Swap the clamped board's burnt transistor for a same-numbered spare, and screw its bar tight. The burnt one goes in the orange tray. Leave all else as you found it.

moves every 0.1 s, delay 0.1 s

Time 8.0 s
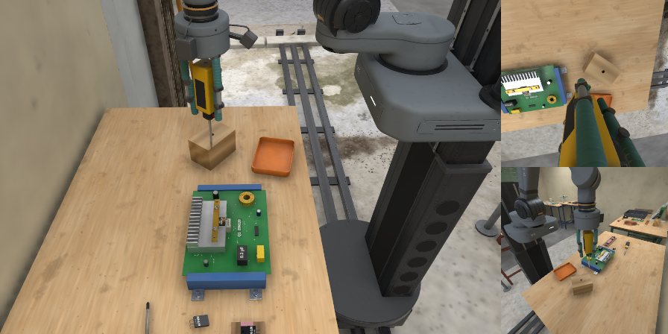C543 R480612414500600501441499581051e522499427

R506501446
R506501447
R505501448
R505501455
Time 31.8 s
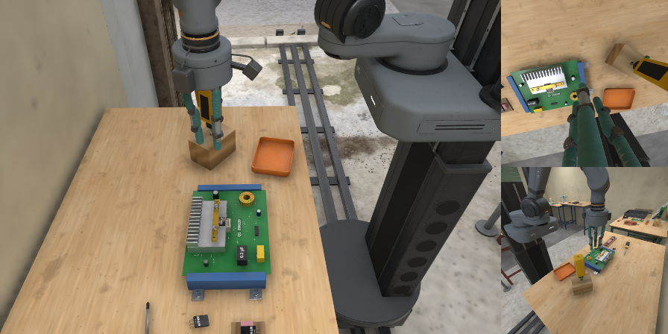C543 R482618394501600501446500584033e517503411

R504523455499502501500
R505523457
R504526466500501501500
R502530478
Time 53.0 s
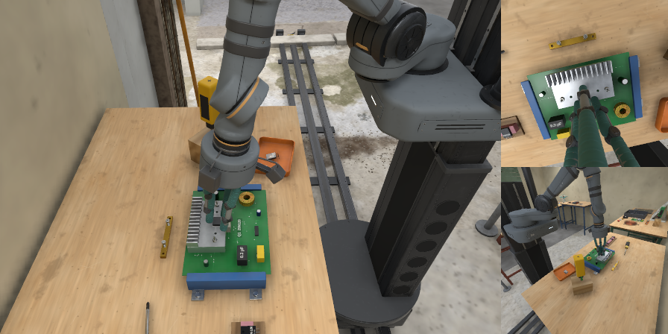C543 R485646370484599500449492586024e514518381

R500502500
R500501500
hold
hold
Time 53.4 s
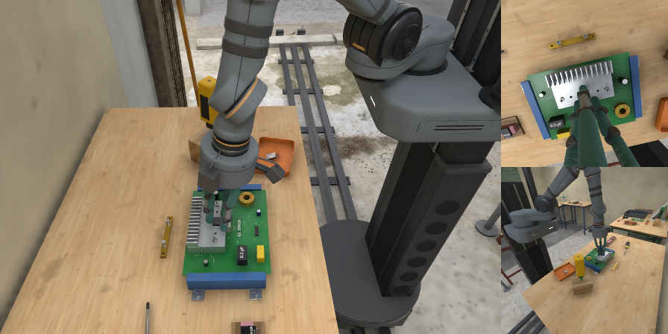C543 R485646370485599500449492586024e514518381

R500501500500500500514
hold
hold
R500501501
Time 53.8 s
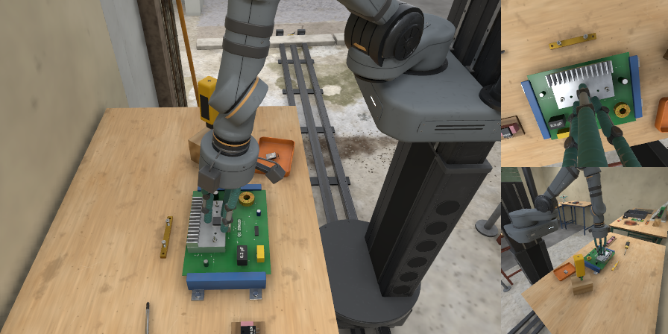C543 R485646370484599500449492586037e514518381

hold
R500500501
R500498500
R500490500
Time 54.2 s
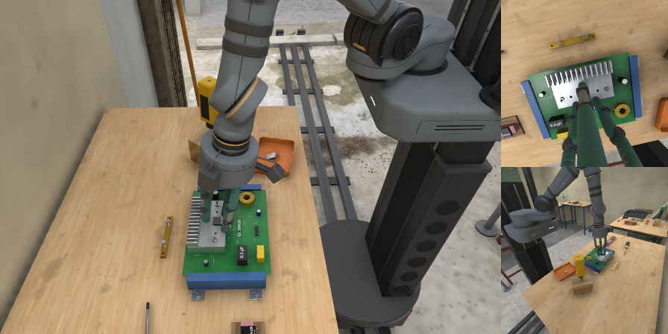C543 R485646370485599500449492586038e514517381

R499481501
R498478501500500499500
R495482500500500497500
R485493499500500496500
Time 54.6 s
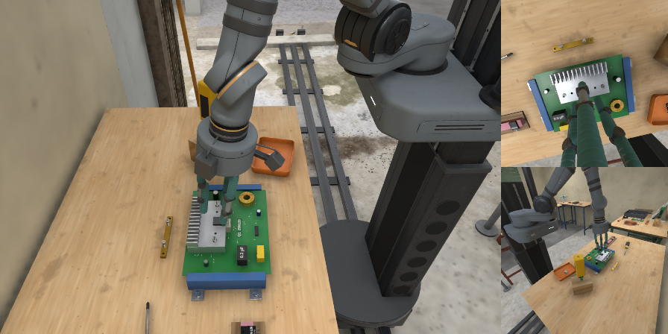C543 R484637371486599500449493586038e516512387

R473503499500500496500
R461510500499500496500
R455513500499500495500
R456516500500500495500
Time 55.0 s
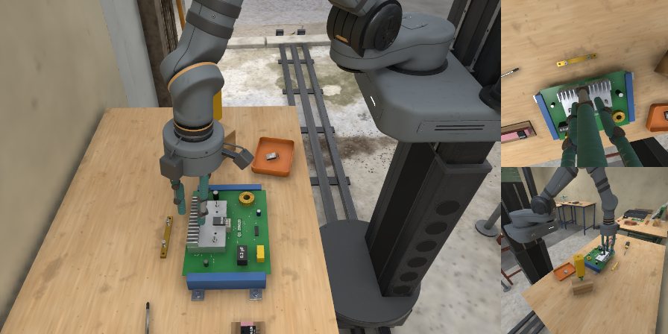C543 R468640370494600500449497586038e505521389

R461519500500500496500
R475522500499499497500
R489522500499499498500
R496514500
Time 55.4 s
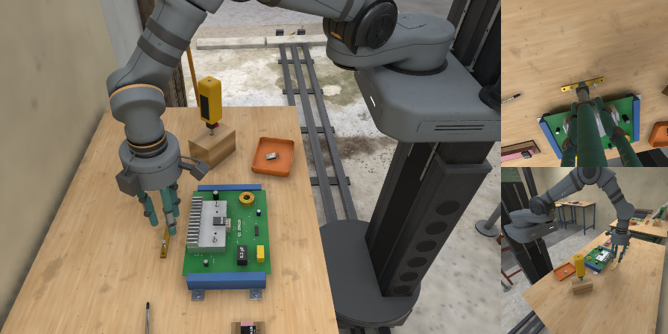C543 R457649370501600500449500586038e494535390

hold
hold
hold
R500508500500501500500
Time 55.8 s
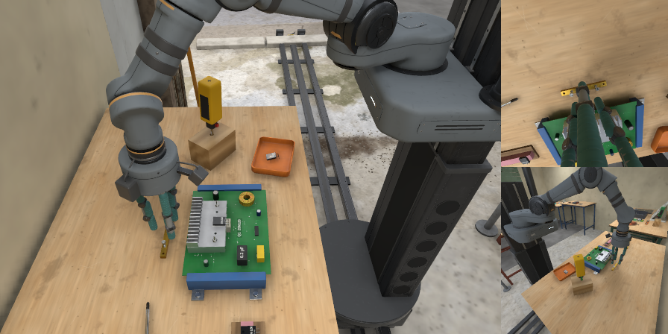C543 R457650370500600500449500586038e494535390

R499516500
R499519500
R499517500
R500510500
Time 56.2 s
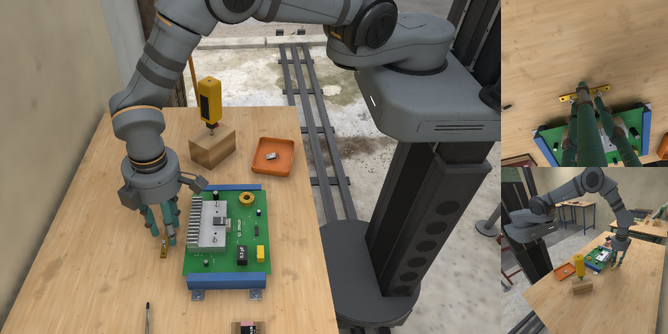C543 R457658370500600500450500586038e492541389

hold
hold
R500499500500500500462
R500500500
hold
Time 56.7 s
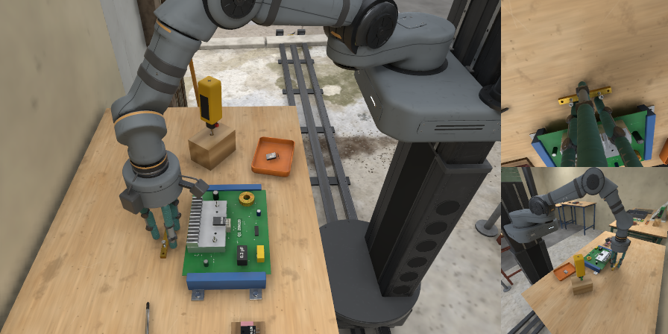C543 R457658370500600500450500586036e492541389

hold
hold
hold
hold
